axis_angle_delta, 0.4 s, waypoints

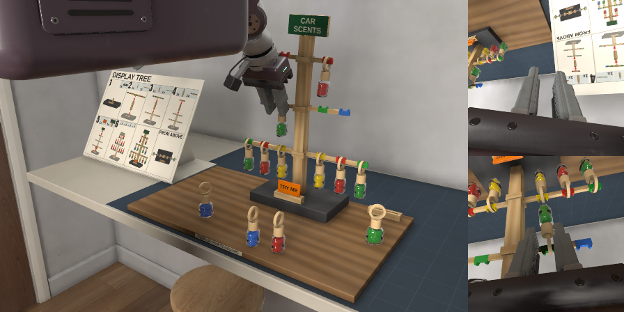R 559 43 240, 50 2 -87, -1 100 1, 23. L 453 380 329, 44 -24 -87, 48 88 0, 21. Base. Camera -196 -438 432, 74 59 -32, 62 -78 -1

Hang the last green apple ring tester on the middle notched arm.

right position: -0.9 -0.2 0.8; rotation: -0.17 0.22 -0.96 2.1
left position: 0.0 0.0 0.0
base: 0.0 0.0 0.0
